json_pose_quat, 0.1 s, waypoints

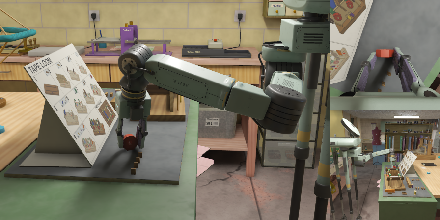R 671 239 904, 13 -26 -96, -90 -43 -1, 42. Base. Camera 474 1246 1306, 9 -95 -29, -100 -10 0
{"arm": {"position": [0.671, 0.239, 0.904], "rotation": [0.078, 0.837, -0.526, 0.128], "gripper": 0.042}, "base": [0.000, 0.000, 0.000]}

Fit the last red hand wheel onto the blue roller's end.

{"arm": {"position": [0.671, 0.239, 0.906], "rotation": [0.081, 0.837, -0.525, 0.127], "gripper": 0.033}, "base": [-0.001, 0.000, 0.000]}
